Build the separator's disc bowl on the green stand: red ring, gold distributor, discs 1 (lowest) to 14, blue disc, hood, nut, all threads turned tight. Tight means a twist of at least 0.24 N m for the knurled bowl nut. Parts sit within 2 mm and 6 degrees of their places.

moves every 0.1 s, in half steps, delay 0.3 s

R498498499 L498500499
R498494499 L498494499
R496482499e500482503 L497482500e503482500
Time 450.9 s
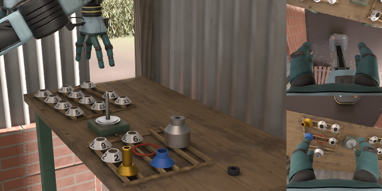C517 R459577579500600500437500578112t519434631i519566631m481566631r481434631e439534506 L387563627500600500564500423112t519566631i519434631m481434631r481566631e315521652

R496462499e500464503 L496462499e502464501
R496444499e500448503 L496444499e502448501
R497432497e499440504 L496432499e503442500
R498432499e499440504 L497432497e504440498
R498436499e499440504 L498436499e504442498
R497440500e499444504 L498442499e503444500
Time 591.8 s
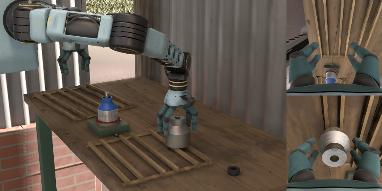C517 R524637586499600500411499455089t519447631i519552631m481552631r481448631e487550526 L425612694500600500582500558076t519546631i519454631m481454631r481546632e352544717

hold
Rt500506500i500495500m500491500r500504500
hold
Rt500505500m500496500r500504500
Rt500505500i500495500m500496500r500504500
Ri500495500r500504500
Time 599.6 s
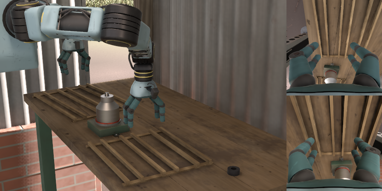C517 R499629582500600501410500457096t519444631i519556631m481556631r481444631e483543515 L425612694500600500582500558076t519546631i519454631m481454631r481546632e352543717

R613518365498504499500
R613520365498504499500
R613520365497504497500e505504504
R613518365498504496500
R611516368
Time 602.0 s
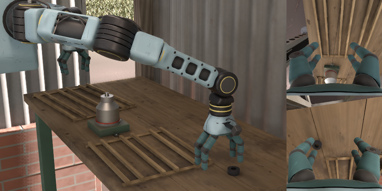C517 R548637526501600500408501462096t519444631i519556631m481556631r481444631e480549510 L425612694500600500582500558076t519546631i519454631m481454631r481546632e352544717

B511492517
B519487529
B520487530
B512492517
hold
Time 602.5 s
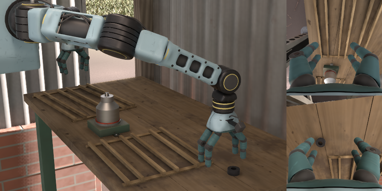C517 R553636532501600500409501459096t519444631i519556631m481556631r481444631e484549511 L424612695501600500580500560076t519546631i519454631m481454631r481546632e352544716

hold
hold
hold
hold
hold
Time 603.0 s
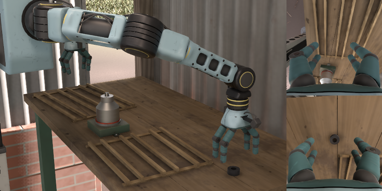C517 R561636539501600500411501455096t519444631i519556631m481556631r481444631e495549516 L425612696501600500577500564076t519546631i519454631m481454631r481546632e351544714

hold
hold
hold
hold
hold
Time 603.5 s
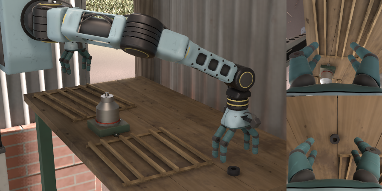C517 R562637539500600500411500455096t519444631i519556631m481556631r481444631e495549517 L426612696500600500577500564076t519546631i519454631m481454631r481546632e352544714

hold
R499520502t500510500i500491500m500491500r500509500
R499540502t500513500i500488500m500489500r500511500
R497558500t500512500i500489500m500489500r500511500
R499566502500500500500t500512500i500489500m500489500r500511500
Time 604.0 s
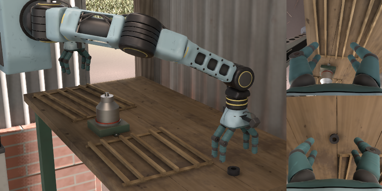C517 R561637539501600500411500455096t519444631i519556631m481556631r481444631e495549517 L425612696500600500577500564076t519546631i519454631m481454631r481546632e351544714

R498558499t500512500i500489500m500489500r500511500
R499544502t500512500i500489500m500489500r500511500
R497526500t500512500i500488500m500489500r500511500
Rt500510500i500488500m500488500r500512500
Rt500505500i500489500m500489500r500512500
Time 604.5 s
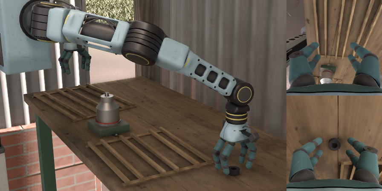C517 R561648539500600500411500455058t519465631i519539631m481539632r481461631e496555522 L425612696500600500577500564076t519546631i519454631m481454631r481546632e351544714

Rt500503500i500494500m500494500r500506500
Ri500498499m500497499r500502499
Rt500506499i500493498m500493498r500506498
Rt500509498i500488497m500488497r500512497
Ri500489497m500489497
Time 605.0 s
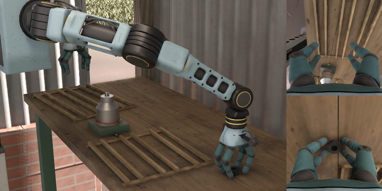C517 R561651539500600500411500455033t519476631i519525631m481526632r481475632e497557524 L425612696500600500577500564076t519546631i519454631m481454631r481546632e351544714

Rt500503501i500498501m500497501r500507501
Rt500501502i500503502m500502502r500496502
Rt500498501i500501501m500501501r500499501
Rt500502498i500494498m500494498r500505498
Rt500505498i500491498m500491498r500509498
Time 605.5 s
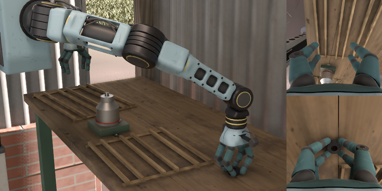C517 R561651539500600500411500455017t519484630i519517630m481517630r481484630e497557524 L425612696500600500577500564076t519546631i519454631m481454631r481546632e351544714

Rt500503501i500498501m500497501r500503501
Rt499500500i500499500m500499500r500502500
Rt500503499i500495498m500495498r500506498
R495488503m500494497
R491466508t500503499
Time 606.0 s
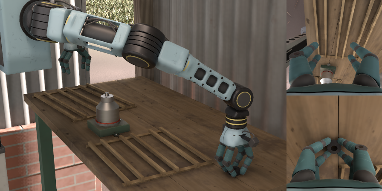C517 R561651539500600500411500455015t519485631i519516631m481516631r481484631e497557524 L425612696500600500577500564076t519546631i519454631m481454631r481546632e351544714

R472448524500488500500
R444442549500464500500
R417446572500432500500t500503499i500495498m500494498r500507497
R403452586499400502500t500504499i500494498m500493498r500508497
R397456594500376503500t500505498i500492497m500492497r500509496
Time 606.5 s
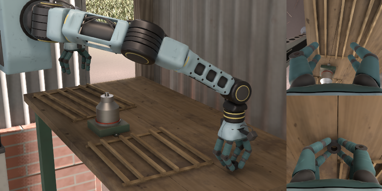C517 R559646541500600500412500452013t519485630i519515630m481515630r481485631e496554521 L425612696500600500577500564076t519546631i519454631m481454631r481546632e351544714

R396458595500364503500e488478477
R394460597502358501500e495478488
R393460596502358501500
R393460596500356503500
R393460596500356503500
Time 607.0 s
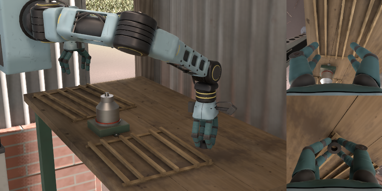C517 R540637559501600499468500405012t519486630i519515630m481515630r481486630e492547511 L425612696500600500577500564076t519546631i519454631m481454631r481546632e351544714

R394460594500356503500
R394460594500356503500
R394460594500356503500e526482550
R394462594500356503500e530476561
R393462596500356503500
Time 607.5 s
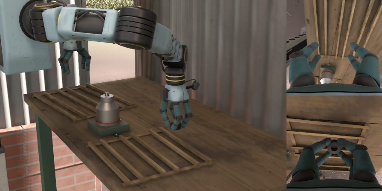C517 R519629578501600500562499421012t519486630i519515630m481515630r481486630e492544512 L425612696500600500577500564076t519546631i519454631m481454631r481546632e351544714

R393462596500356503500
R394462594500356503500
R394460594500356503500
R394462594500356503500e520476607
R394462594502358501500e513474617
